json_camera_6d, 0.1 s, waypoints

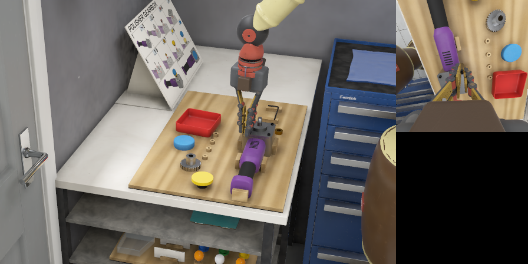R 131 -14 1812, -3 88 48, -92 -21 33, 6. Base. Camera 943, 2 -88 -48
{"arm": {"position": [0.131, -0.014, 1.812], "rotation": [-0.386, 0.428, -0.817, -0.922, -0.208, 0.326], "gripper": 0.006}, "base": [0.000, 0.000, 0.000]}

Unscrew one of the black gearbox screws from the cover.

{"arm": {"position": [0.135, -0.014, 1.811], "rotation": [0.118, 0.478, -0.870, -0.993, 0.037, -0.114], "gripper": 0.000}, "base": [0.000, 0.000, 0.000]}
